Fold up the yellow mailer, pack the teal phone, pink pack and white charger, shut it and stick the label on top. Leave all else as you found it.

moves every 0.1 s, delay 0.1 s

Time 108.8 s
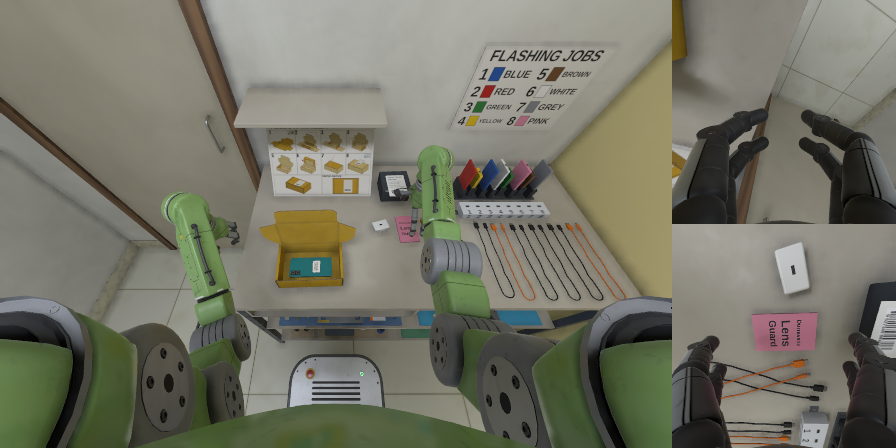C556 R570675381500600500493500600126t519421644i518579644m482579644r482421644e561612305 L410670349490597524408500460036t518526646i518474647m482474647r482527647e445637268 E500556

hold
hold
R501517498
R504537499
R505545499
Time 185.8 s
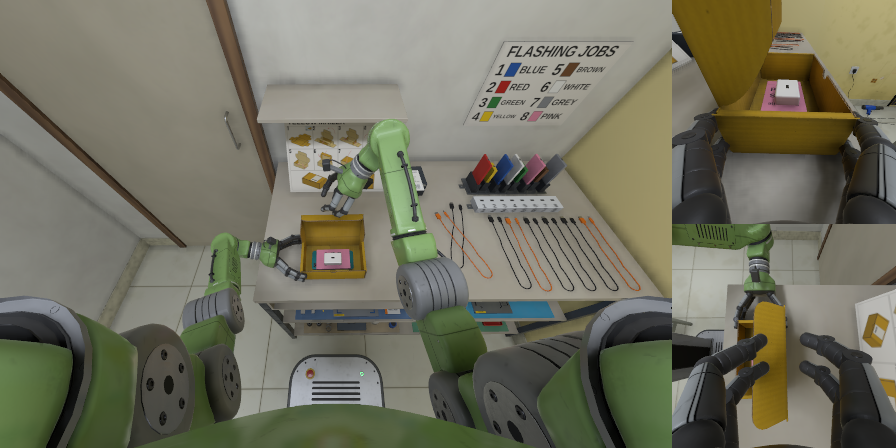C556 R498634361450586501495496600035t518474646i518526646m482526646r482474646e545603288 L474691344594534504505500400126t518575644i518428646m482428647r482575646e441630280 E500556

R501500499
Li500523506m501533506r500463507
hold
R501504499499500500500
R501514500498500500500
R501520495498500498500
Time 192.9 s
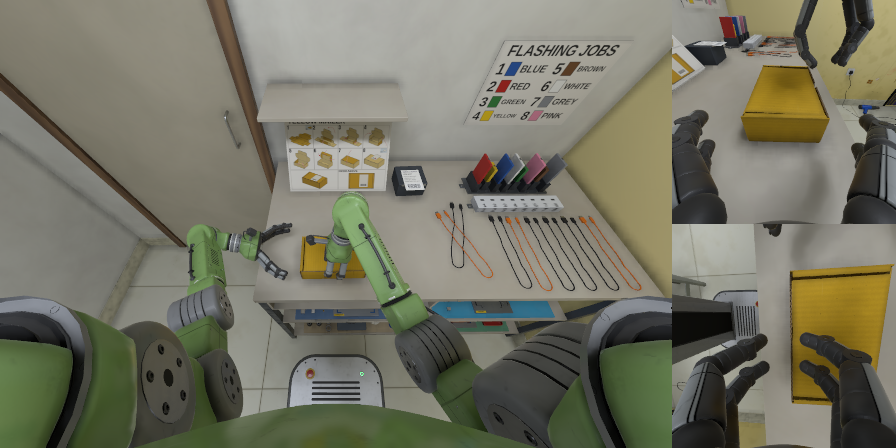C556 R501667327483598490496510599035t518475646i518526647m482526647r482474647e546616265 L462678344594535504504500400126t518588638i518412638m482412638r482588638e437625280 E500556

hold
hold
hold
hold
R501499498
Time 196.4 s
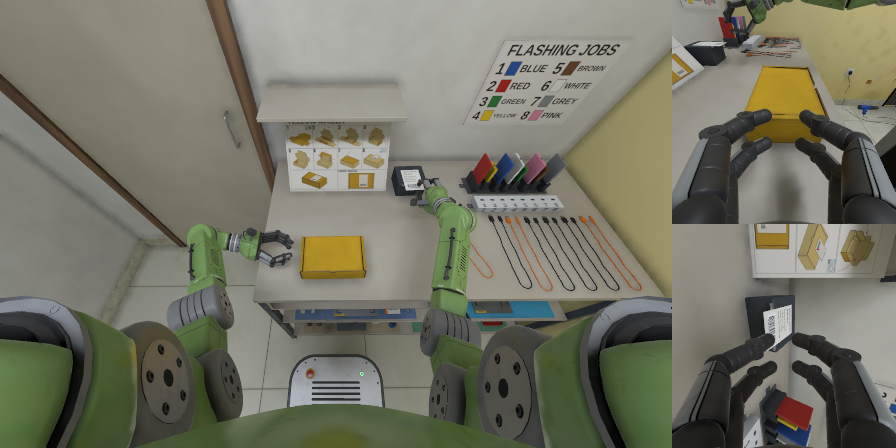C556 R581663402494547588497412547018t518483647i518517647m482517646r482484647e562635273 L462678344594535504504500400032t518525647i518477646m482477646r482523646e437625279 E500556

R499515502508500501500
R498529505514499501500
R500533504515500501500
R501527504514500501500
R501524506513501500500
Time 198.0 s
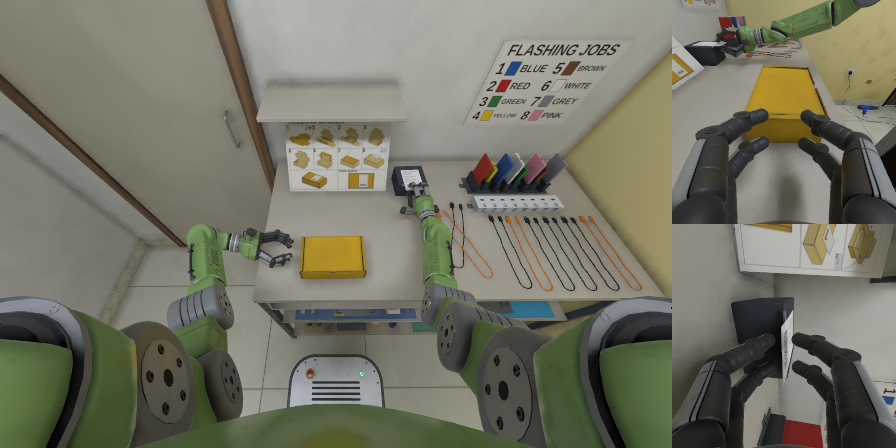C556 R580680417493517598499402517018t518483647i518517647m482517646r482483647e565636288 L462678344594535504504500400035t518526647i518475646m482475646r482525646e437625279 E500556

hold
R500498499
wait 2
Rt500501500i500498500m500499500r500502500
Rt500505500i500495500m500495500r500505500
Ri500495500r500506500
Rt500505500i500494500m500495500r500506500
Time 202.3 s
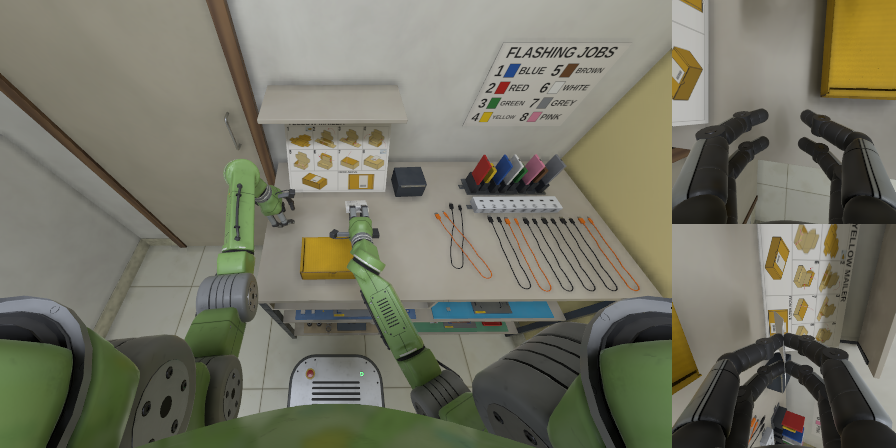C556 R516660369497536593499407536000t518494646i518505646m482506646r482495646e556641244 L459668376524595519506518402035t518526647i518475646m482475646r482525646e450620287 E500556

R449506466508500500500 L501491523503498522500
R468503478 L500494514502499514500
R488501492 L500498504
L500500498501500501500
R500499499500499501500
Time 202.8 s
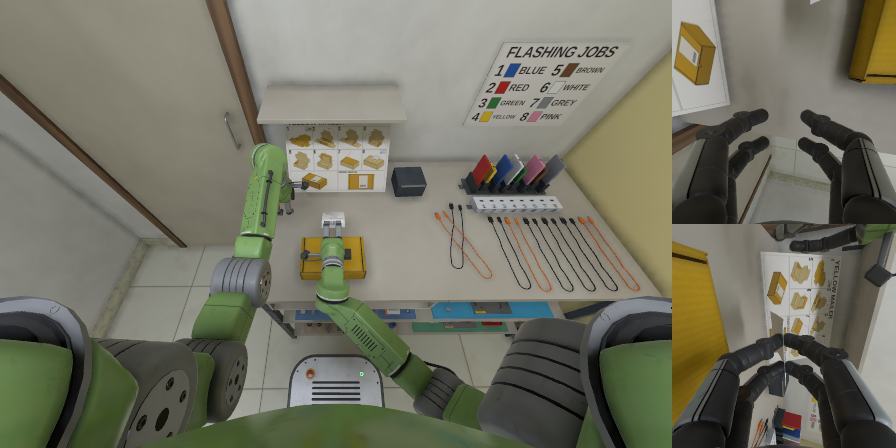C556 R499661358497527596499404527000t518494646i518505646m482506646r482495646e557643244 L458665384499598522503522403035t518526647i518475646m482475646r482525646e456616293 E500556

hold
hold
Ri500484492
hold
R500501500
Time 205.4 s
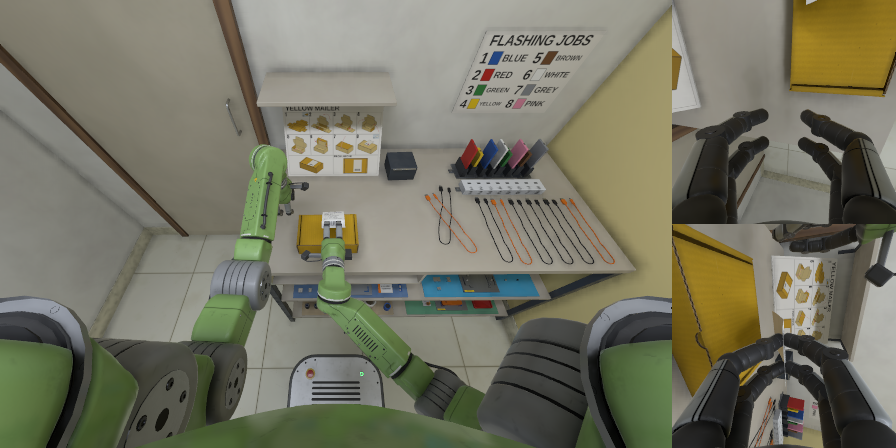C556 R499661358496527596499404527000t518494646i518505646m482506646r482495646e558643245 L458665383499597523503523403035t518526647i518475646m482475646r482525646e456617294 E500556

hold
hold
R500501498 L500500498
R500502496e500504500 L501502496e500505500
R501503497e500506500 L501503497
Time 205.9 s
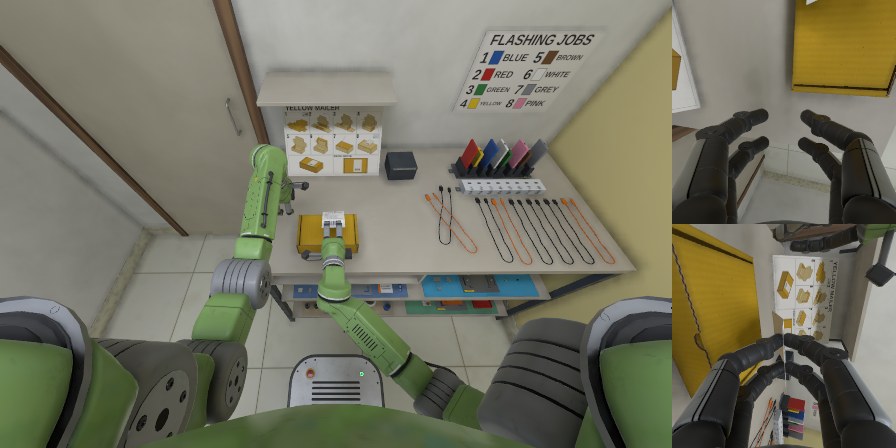C556 R500662358496528596499404528000t518494646i518505646m482506646r482495646e558643243 L458666383499597522503522403035t518526647i518475646m482475646r482525646e457617292 E500556

hold
R500500500
hold
hold
hold
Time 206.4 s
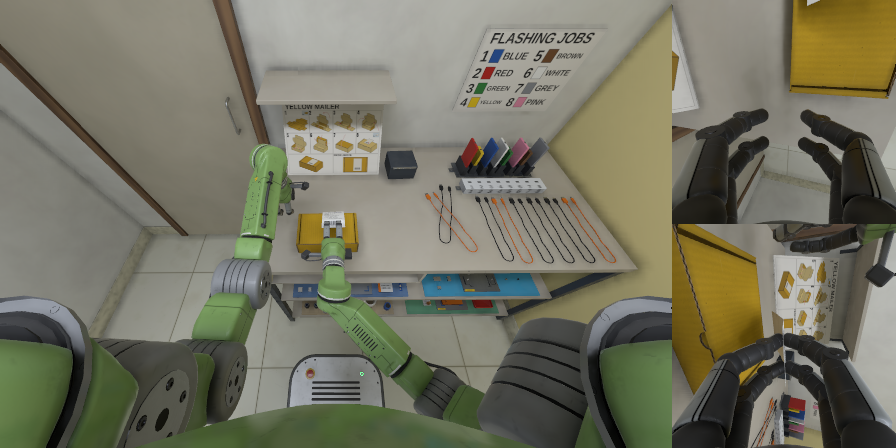C556 R499662358496528596499404528000t518494646i518505646m482506646r482495646e558643244 L458665384499597523503523403035t518526647i518475646m482475646r482525646e456617293 E500556

R500508499501500500500 L513499499
R500518501502500500500 L526500500
R500520502i500485493r500518490 L532502501
R500518501500500499500 L532502502
R500515500497500499500 L531501502
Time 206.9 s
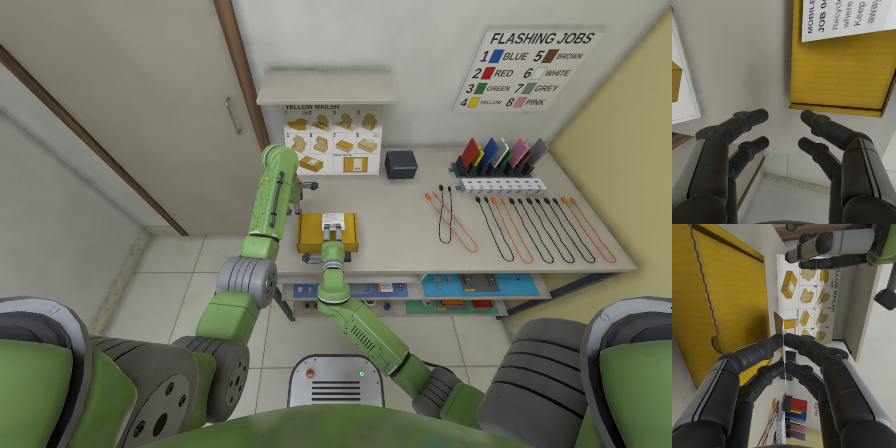C556 R499668359496526597499403526000t518494646i518505646m482506646r482495646e557643245 L467666384499597523503523403035t518526647i518475646m482475646r482525646e460616294 E500556

R500512499495500500500 L531501501
R500506499 L531501500
L531501500
R500500499499500500500 L531501501
L531501501500499499500
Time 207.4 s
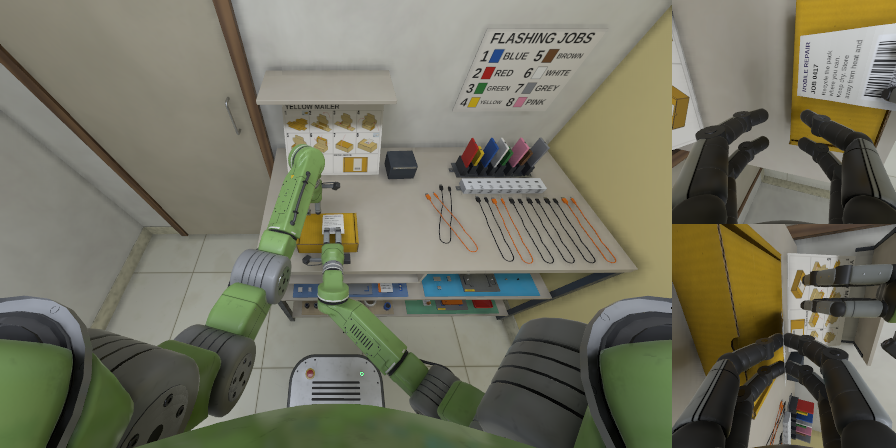C556 R499673359496530595499405530000t518494646i518506646m482506646r482495646e556644246 L483667386499597523503523403035t518526647i518475646m482475646r482525646e467614297 E500556

L531501501
L529503501
L518512497
R500499500 L506520494
L499522494
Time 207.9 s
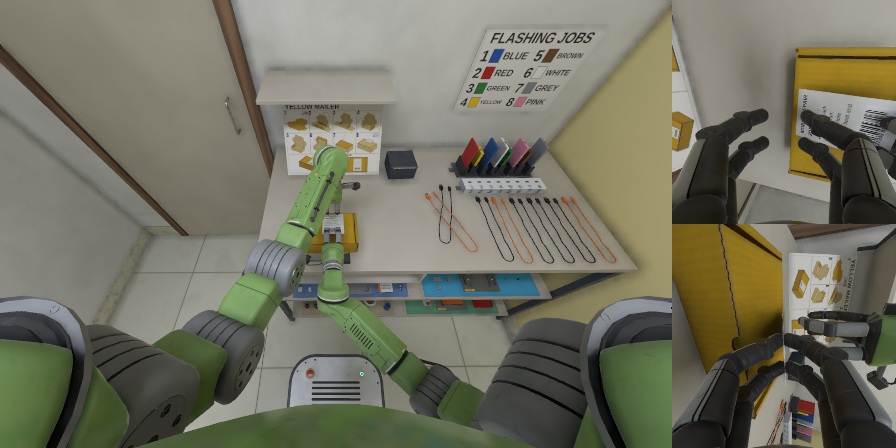C556 R499673359496531595499405531000t518494646i518506646m482506646r482495646e556644245 L498670387499597522504522403035t518526647i518475646m482475646r482525646e473612300 E500556

L498518496
R499499500 L499516498
L500515498
L500514498
Lt501503501r500502501
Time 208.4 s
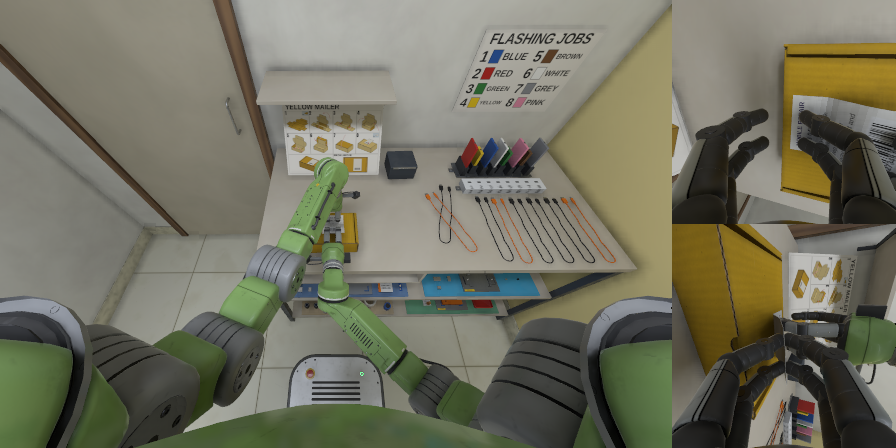C556 R499673360496531595499405531000t518494646i518506647m482506646r482495646e555644247 L498678386500597523504523403033t518524645i518475646m482475646r482524646e473615299 E500556

Lt501505502r500503502
Lr500504502
Rt500507497i500488494m500488494r500514493 Lt501505502
R500498500t500502499i500496498m500496498r500505498 Lt501506503r500504503
R500497500t500499500i500501500m500501500r500499500 Lr500505503
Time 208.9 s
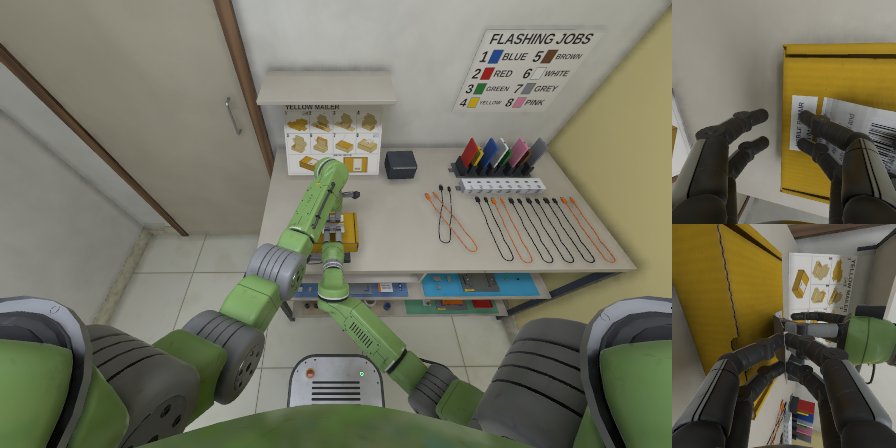C556 R499673360496531595499405531000t518494646i518506647m482506646r482495646e555644247 L498678386500598522504522403032t518523645i518475646m482475646r482524645e473614300 E500556

R500497500t500499500i500501500m500501500r500499500 Lt501507503
R500497500t500498500i500502500m500502500r500498500 Lr500505503
R500497501t500498500i500503500m500502500r500498500 Lt501508502
R500497501t500495499i500507500m500506500r500494499 Lr500506502
R500497501t500488500i500512500m500511501r500487499 Lt501508502r500506502
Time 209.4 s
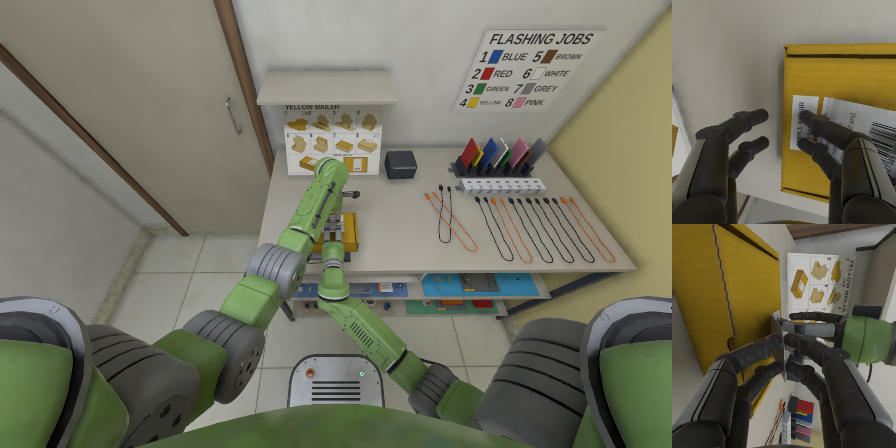C556 R499672361496531595499405531001t518491646i518508647m482509646r482491647e555644247 L498677387500598522504522403033t518524646i518475646m482475646r482525646e473614301 E500556

R500498500t500483499i500513500m500513500r500483498 Lt501508503r500506503
R500499500t500484500r500484498 Lt501508503r500506503
Rt500488500r500489499 Lt501509503
Rr500495499
Rt500506499i500486496m500487497r500511498 Lr500507502
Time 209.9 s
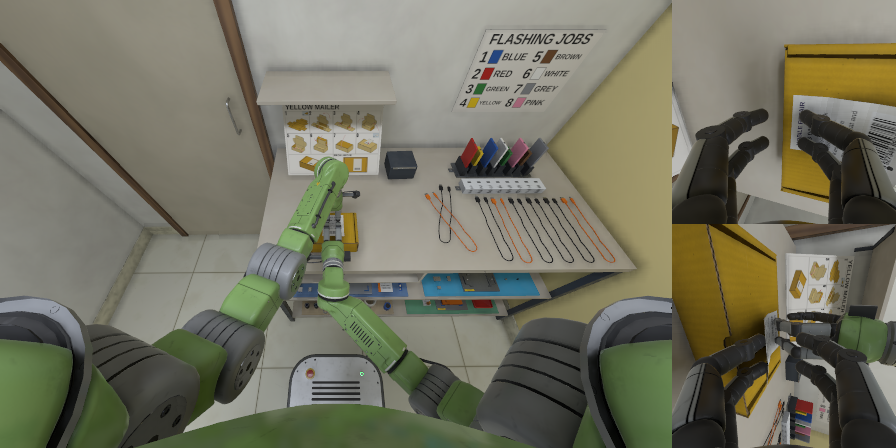C556 R499671361496531595499405531034t518472646i518522647m482522646r482471646e556643247 L498677387500597522504522403034t518525647i518475646m482475646r482525647e474614301 E500556

R500501501t500512498i500483494m500484495r500516496 Lt501509502
R500501500t500503499i500496499m500496499r500504499 Lt501510502r500507502
R500500499t500494501i500510503m500510502r500493501 Lr500507502
R500499497t500492501i500513504
R500499497m500508502r500494501
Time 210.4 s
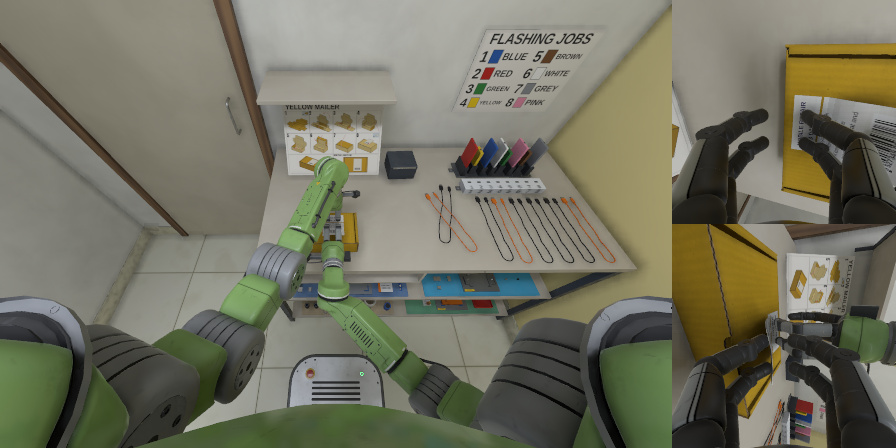C556 R499671360496531595499405531023t518475645i518514645m482515644r482476645e556643247 L498677387500597522504522403035t518526647i518475646m482475646r482526647e474614300 E500556

R500500497
R500500497
R500500496
R500500495 Lr500506502
hold
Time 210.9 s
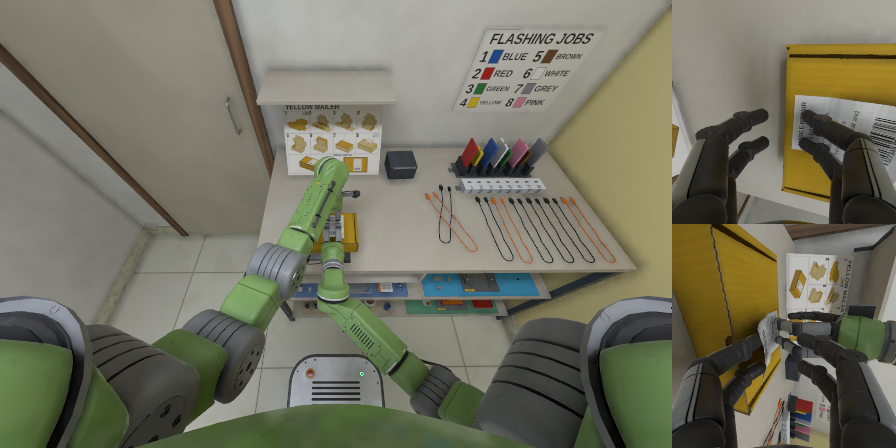C556 R499671359497531595499405531037t518469646i518522647m482523646r482469646e556643246 L498677387500598522504522403036t518527647i518475646m482475646r482527647e474614300 E500556

Rt500502499r500501499
R500500497t500503499
Rr500502498 Lr500505502
Rt500500499i500503500m500503500r500499498 Lt501507502
R500499497t500498499i500505500m500504500r500497498
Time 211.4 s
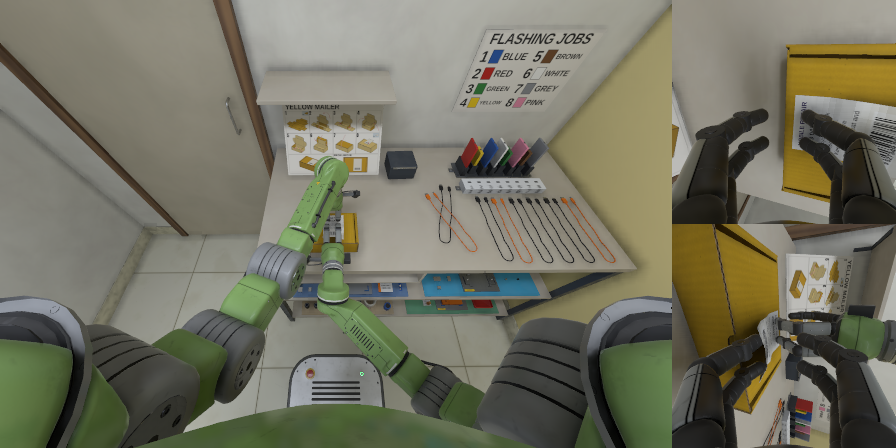C556 R499671359496530595499405530037t518469646i518522647m482523646r482469646e557643246 L498677387500598522504522403036t518527647i518475646m482475646r482527647e474614300 E500556

Rt500497499i500504500m500504500r500497499
R500499496t500498499 Lt501506501
Lr500504502
R499499497r500502501
R499499496t501501500r500503501 L499514497t501506502
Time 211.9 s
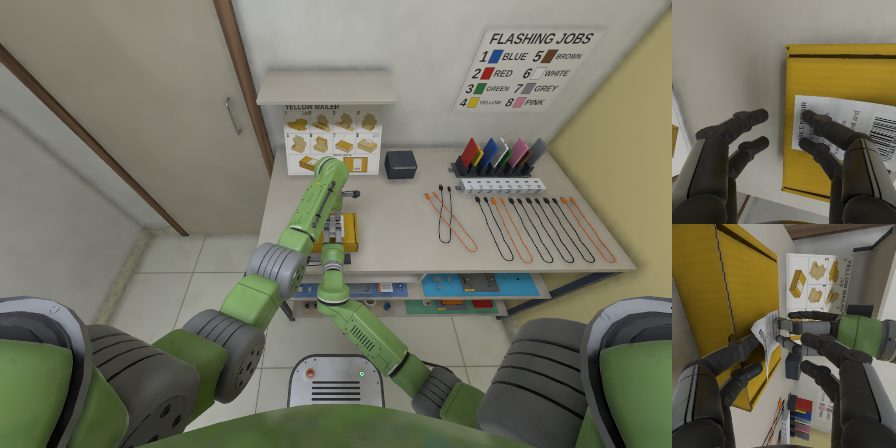C556 R499671358497530595499405530046t518465645i518527647m482527646r482466645e557643246 L498677387499598522504522403035t519526646i518475646m482475646r482526646e473614300 E500556

Rt500501501i500505500m500505500r500502501
R500500500t500502502i500507500m500506500
Ri500506500
R500500500i500503500r500499501
hold
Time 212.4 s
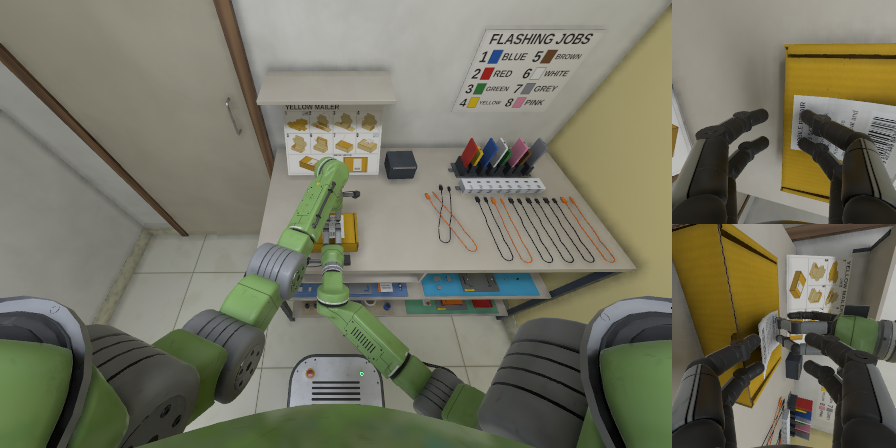C556 R499670357496531595499405531049t518467647i518532647m482532646r482468646e557643246 L498677387499597522504522403034t519525646i518475646m482475646r482525646e474614301 E500556

Lr500507503
Rt500499500 Lt501507503
hold
hold
hold
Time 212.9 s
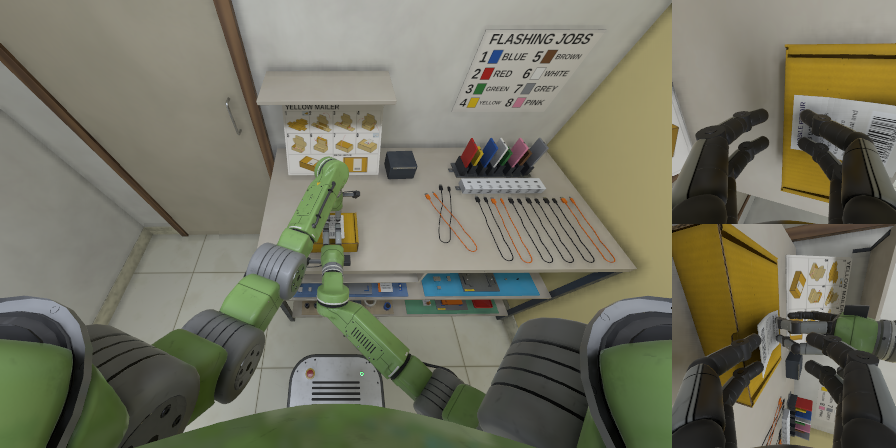C556 R499670357496531595499405531050t518467647i518533647m482533646r482467647e558643246 L498677387499597522504522403034t519525647i518475646m482475646r482525647e474614301 E500556

R501501502
hold
Lr500508502
Lt500507501
hold
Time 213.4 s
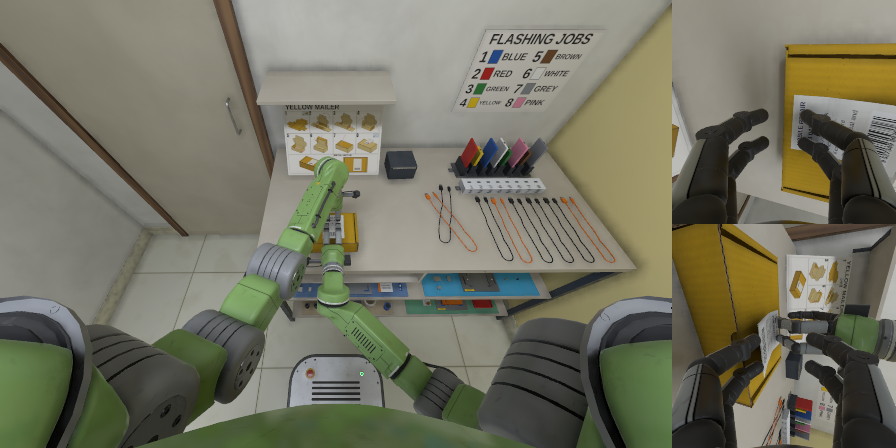C556 R499670357496531595499405531050t518467647i518533647m482533646r482467647e557643245 L498677387500597522504522403034t519525647i518475646m482475646r482525647e473614301 E500556

hold
R500501501 L500500501500500500500
hold
hold
Lt500498500
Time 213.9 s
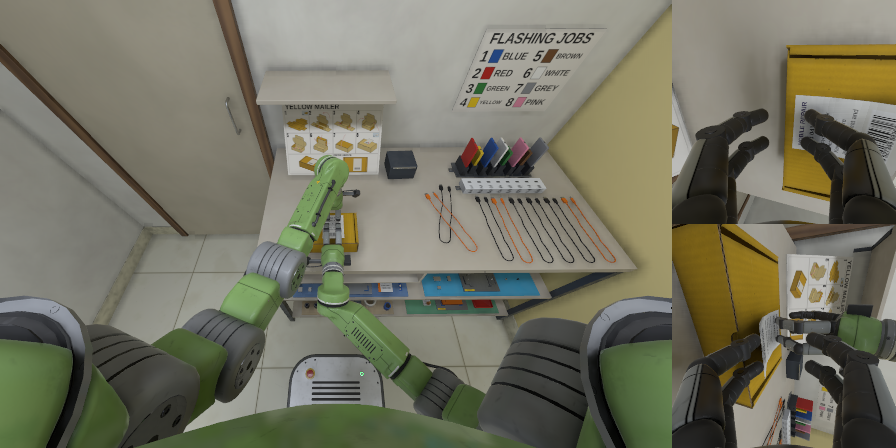C556 R499670356496531595499405531050t518467647i518533647m482533646r482467647e557643244 L498677387499598521504521402040t519531648i518475646m482475646r482530648e474613300 E500556

Lt500496500r500502501
L500503498t500495499r500501500
hold
L500500500500500500500r500501500
L500499500
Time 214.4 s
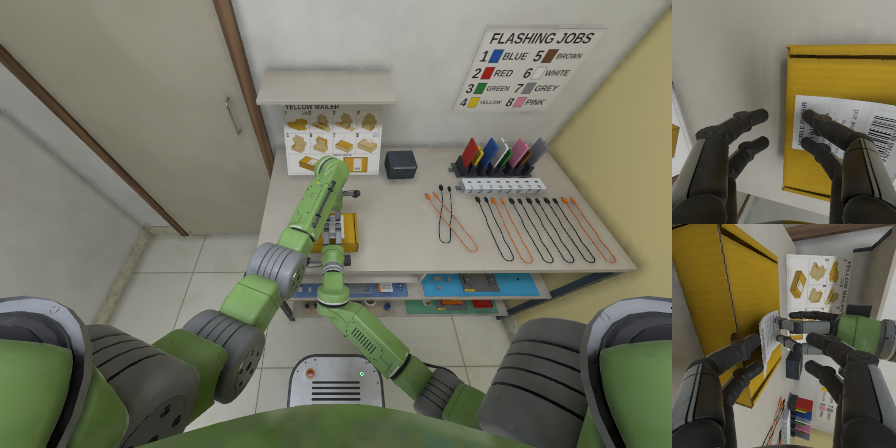C556 R499670356496531595499405531050t518467647i518533647m482533646r482467647e558643245 L498677386499598522504522403036t519527647i518475646m482475646r482529647e473614300 E500556

Lr500500501
Lr500499500
Lr500498500
L500499499500500500500r500498500
Lr500498499
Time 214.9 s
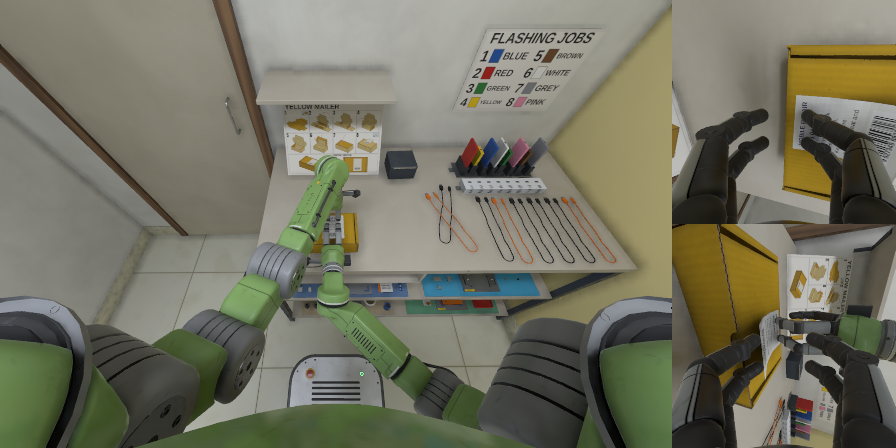C556 R499670356496531595499405531050t518467647i518533647m482533646r482467647e558643244 L498677386499598522504522402036t519526647i518475646m482475646r482529647e474614300 E500556

Lr500498499
hold
Lt500501500i500498500m500498500r500501500
R500500496 Lt500502500i500497500m500497500r500502500
R500500492
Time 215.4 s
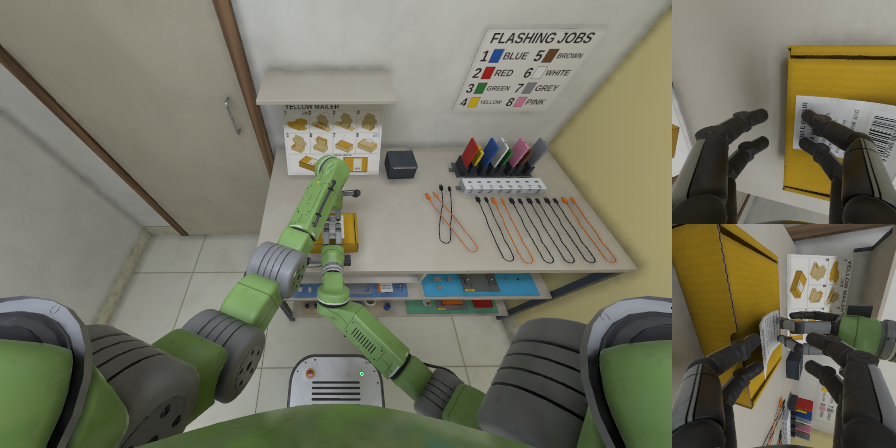C556 R499670356496531595499405531050t518467647i518533647m482533646r482467647e558643244 L498677386499598521504521402037t519527647i518474646m482474646r482527647e474613300 E500556

R500500489
R501500489
R516499493493500500500 L499497497501500500500
R537497498483501499500 L498493494
R550493504478501499500 L499495487501500500500
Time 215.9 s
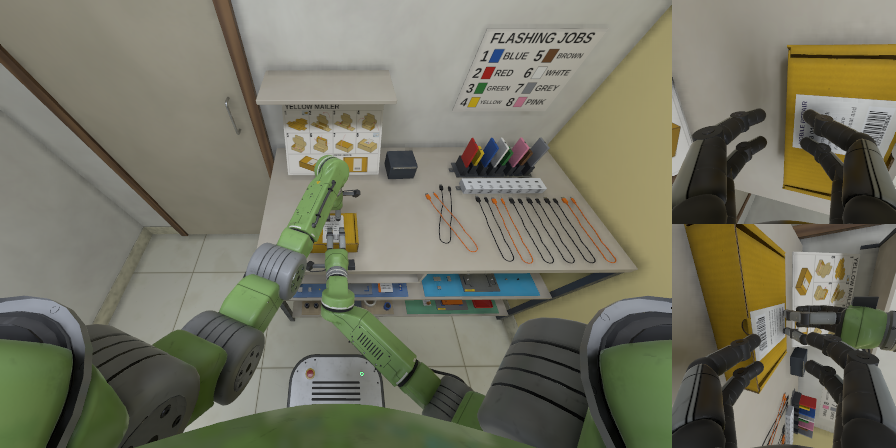C556 R504671352497538592498408538050t518467647i518533647m482533646r482467647e561642241 L498676386499597522504522403040t519528647i518472646m482472647r482528647e474614299 E500556

R552492507477500500500 L500501481
R535494506483500500500 L500510482
R514497502 L500515490
R512499503494500499500 L499514496
R523498506489500500500
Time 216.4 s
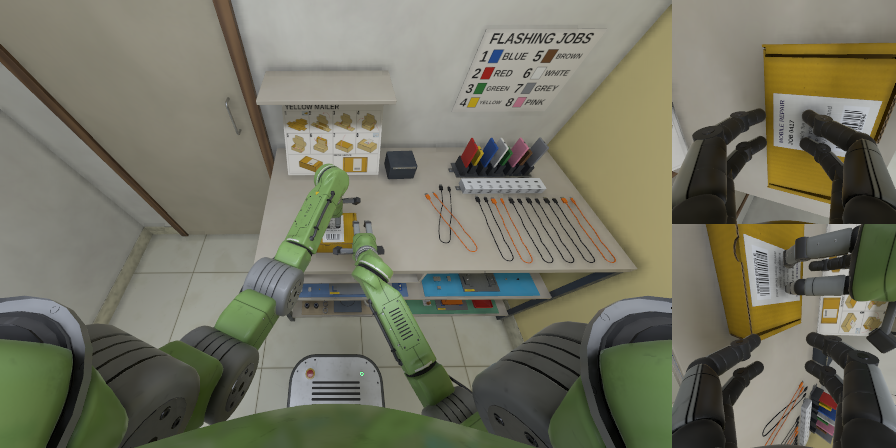C556 R522669355497563578497422563050t518467647i518533647m482533646r482467647e559639238 L498678380499597523504523403039t519527646i518472646m482472647r482527646e472618294 E500556

R532497509485501500500 L499502496t500503501
R534496509484501499500 L499491493t500504502r500504502
R524496506488500499500 L500490488t500505502
R509497501 L500496483t500501500r500501500
R501498498 L500507483
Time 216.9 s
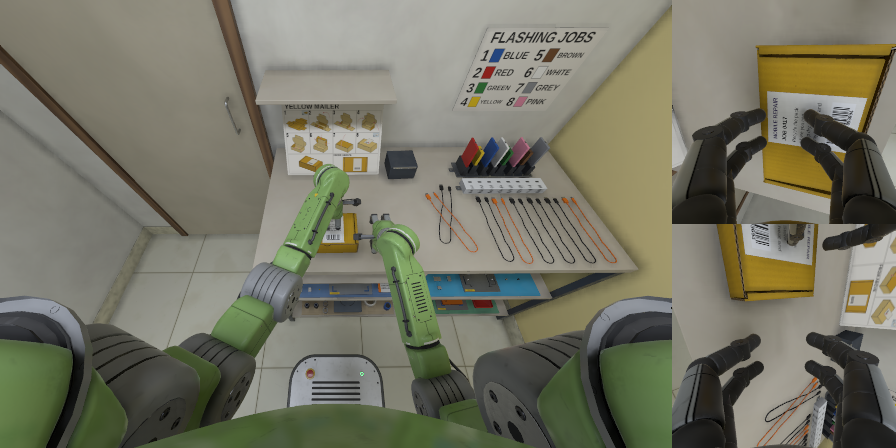C556 R536668358497579562497438579050t518467647i518533647m482533646r482467647e554636244 L498676375499597523504523403042t519529647i518472646m482472647r482529647e471618289 E500556

L499513489
L499512495
hold
L499501497
L499490493t500504502r500504502
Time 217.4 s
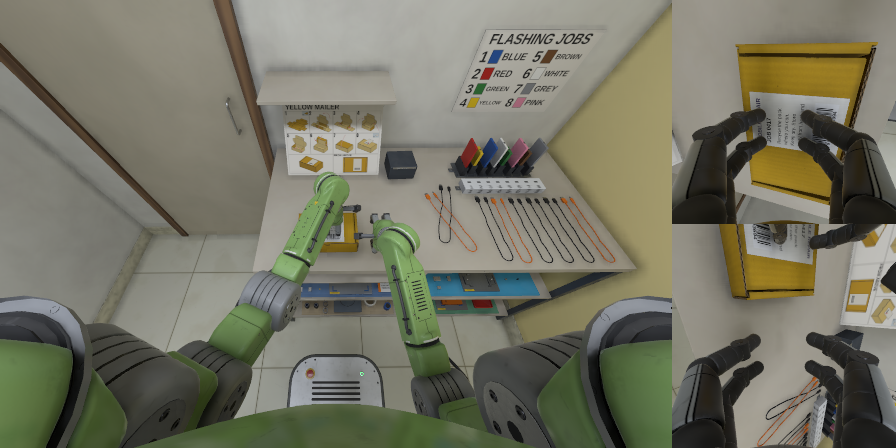C556 R537668359498579562497438578050t518467647i518533647m482533646r482467647e554636247 L498678373500597523504523403038t519526645i518472646m482472647r482525645e471621288 E500556

L500489488
L500496482t500501500r500501500
L500508483
L500514490
L500512496t500499500
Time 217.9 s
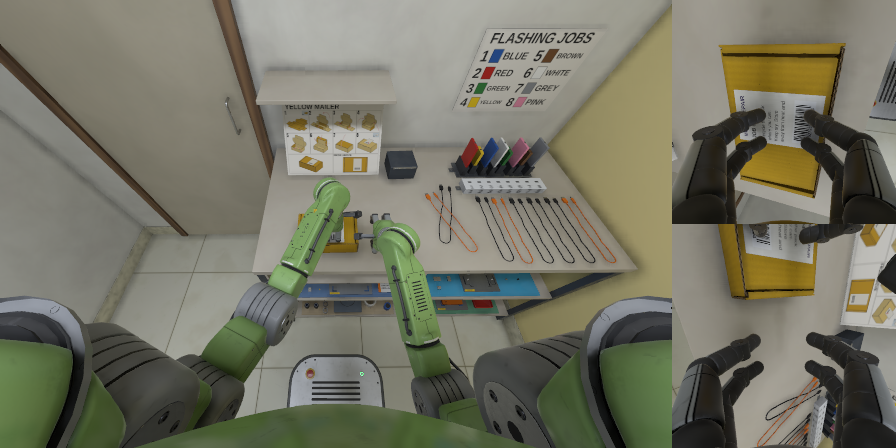C556 R537668358498579562497438579050t518467647i518533647m482533646r482467647e554636246 L499678366499597523504523403041t519529646i518472646m482472647r482529647e469622281 E500556

hold
L499508500
Lt500503501r500503501
R500500500 Lt500503501
L499499500t500503502r500503502
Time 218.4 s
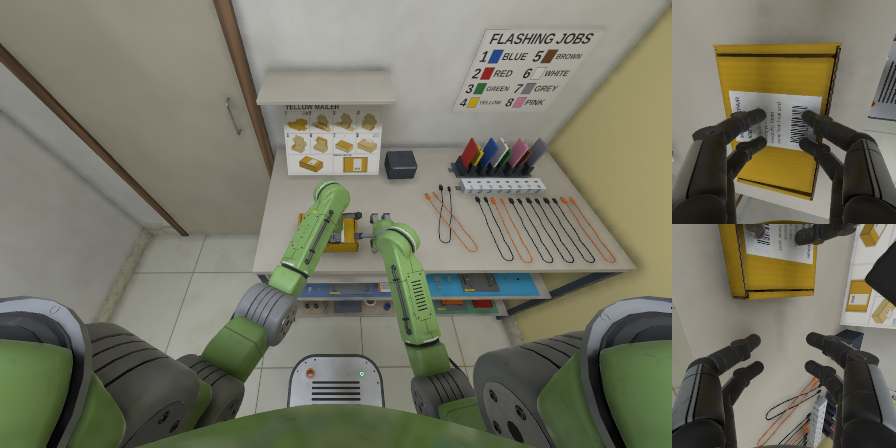C556 R537668359498579562497438578050t518467647i518533647m482533646r482467647e554637247 L499678366500597522504522403039t518527645i518472646m482472647r482527646e469623281 E500556

L499488499t500503502r500504502
L490478501
L478475502t500499500r500500499
L466480504r500499499
R499499498500500500500 L457485505t500499499r500498499
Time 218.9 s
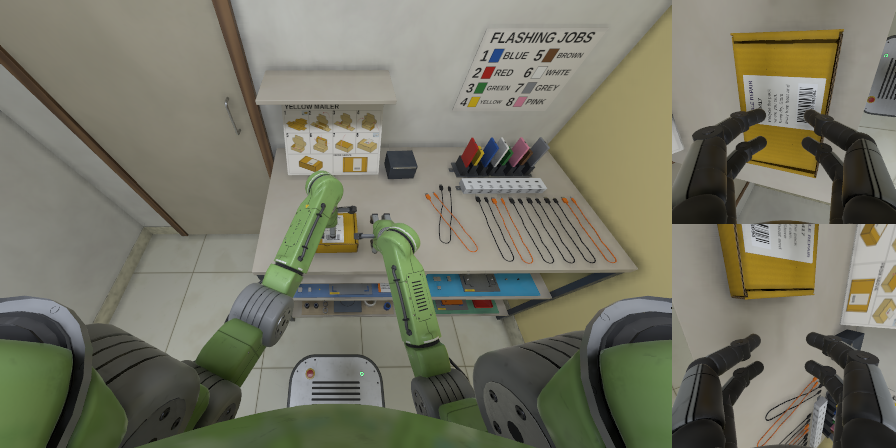C556 R537668358498579562497438579050t518467647i518533647m482533646r482467647e554636246 L492670366499597523504523403041t518529647i518472646m482472647r482530647e468621280 E500556

L452487507r500499500
L451489507
L451489507e485500504
L452489506e485500505
L467491504e490498504
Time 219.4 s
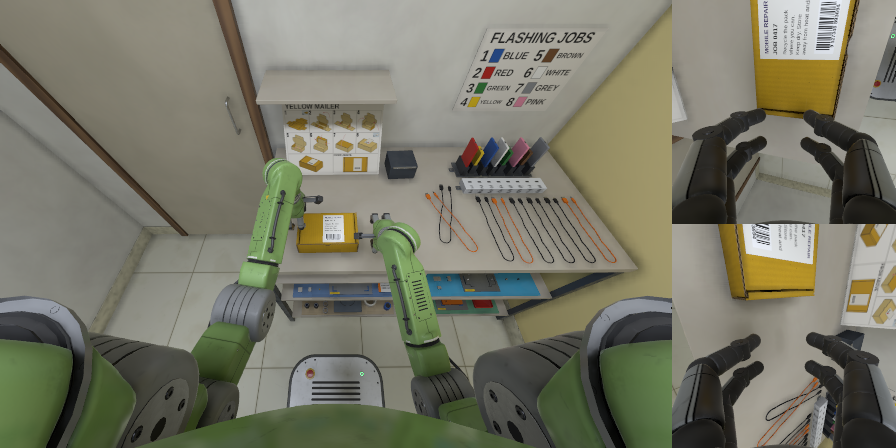C556 R537667358498579562497438579050t518467647i518533647m482533646r482467647e554636246 L467663369500597523504523403041t518529646i518472646m482472647r482529647e460619280 E500556

L486495501e496498502
L498499499e500500501
Le500500501
hold
hold
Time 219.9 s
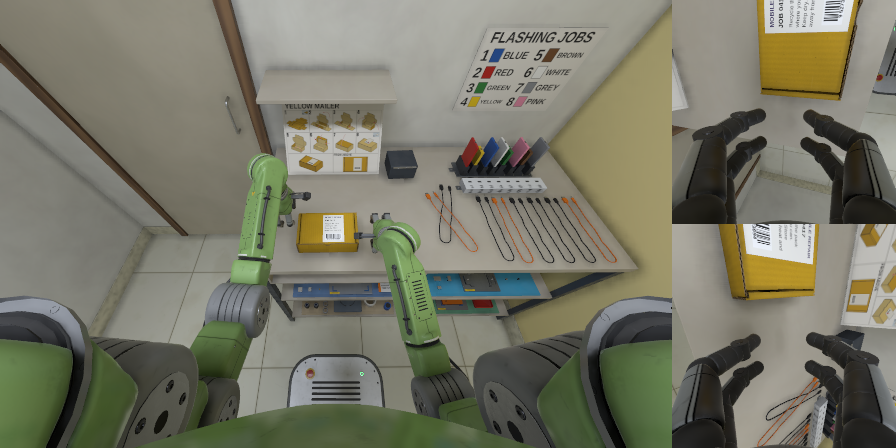C556 R537667358498579562497438579050t518467647i518533647m482533646r482467647e554636246 L461662370499597523504523403041t518529646i518472646m482472647r482528647e457619281 E500556

R511490499t500496500i500504500m500504500r500496500 L491493494t500504500i500495500m500496500r500504500
R522480499t500491500i500510500m500510500r500491500 L482485489t500510500i500490500m500490500r500510500
R527475499t500486500i500515500m500515500r500486500 L478482486t500514500i500485500m500485500r500515500
R527476499 L479482486t500511500
R528476499m500507500 L479482487
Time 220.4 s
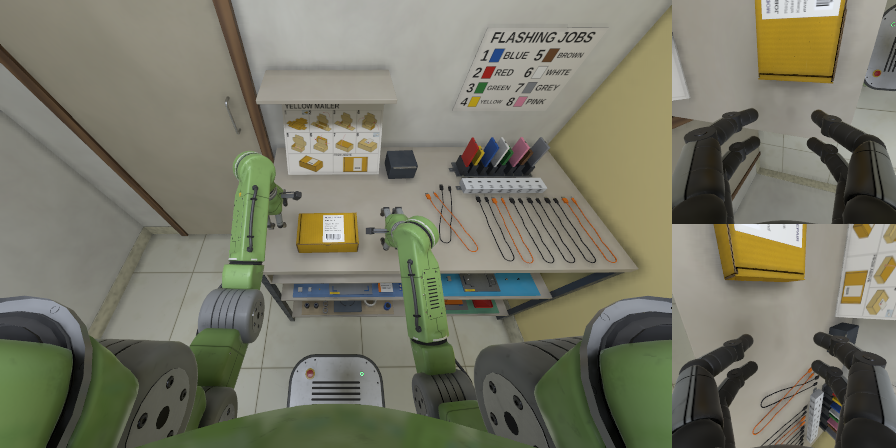C556 R546659358498579562497438579072t518456647i518544647m482544647r482457647e554635246 L454656366499597523504523403063t518540647i518461646m482461647r482539647e455618278 E500556

R526478500 L480483489
R516487500 L488490493
R505495500
hold
hold
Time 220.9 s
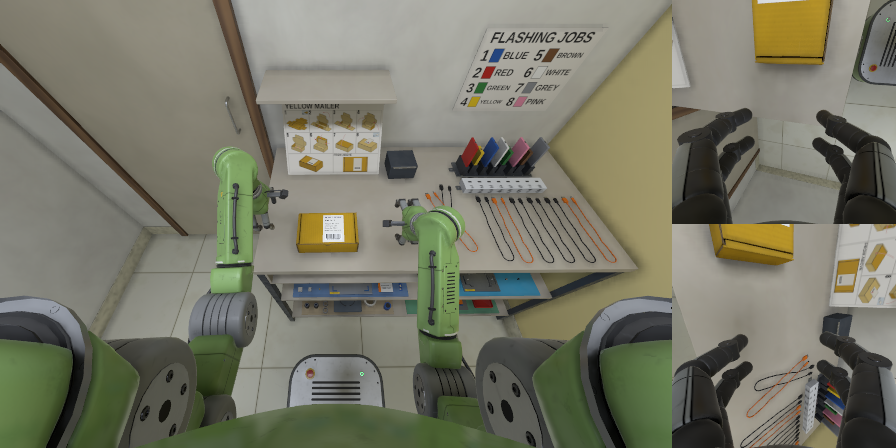C556 R554652359498579562497438579080t518452647i518548647m482548647r482453647e554633249 L447650362499597523504523403071t518544646i518456646m482456647r482544647e453616276 E500556

hold
hold
R500499498
R500498497
hold
hold
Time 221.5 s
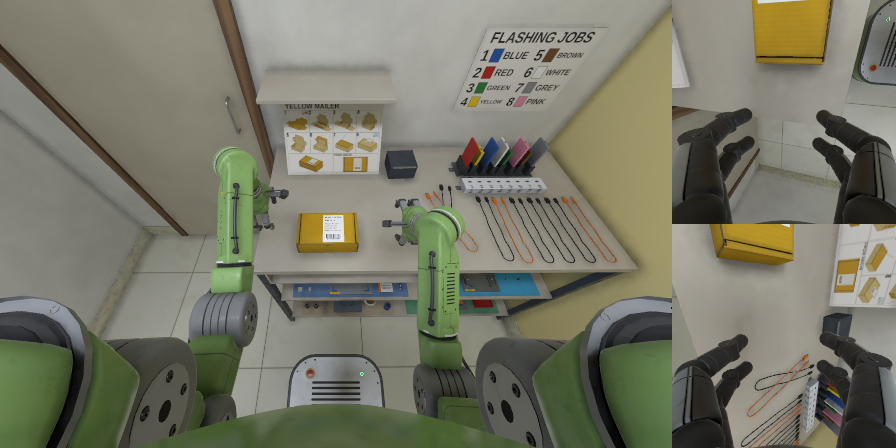C556 R554652358498579562497438579080t518452647i518548647m482548647r482453647e554633249 L448650362499597523504523403071t518544646i518456646m482456647r482544647e453616276 E500556

hold
hold
hold
hold
hold
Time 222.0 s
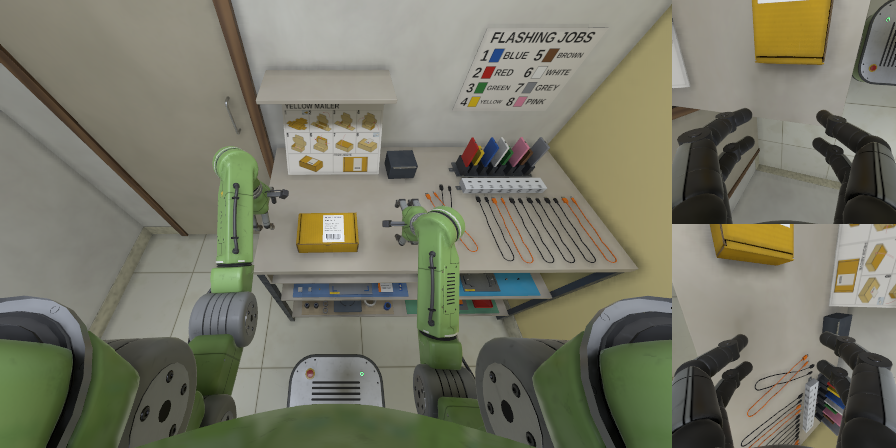C556 R554652358498579562497438579080t518452647i518548647m482548647r482453647e554633249 L448650362499597523504523403071t518544646i518456646m482456647r482544647e453616276 E500556

hold
hold
hold
hold
hold
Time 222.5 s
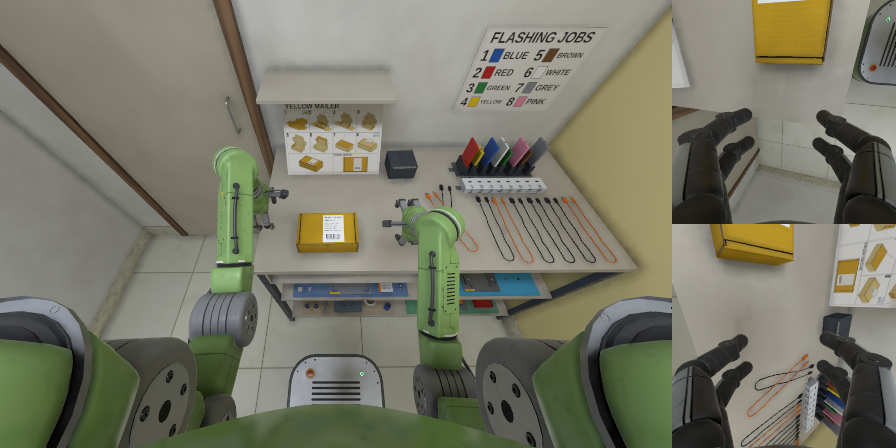C556 R554652358498579562497438579080t518452647i518548647m482548647r482453647e554633249 L448650362499597523504523403071t518544646i518456646m482456647r482544647e453616276 E500556

done
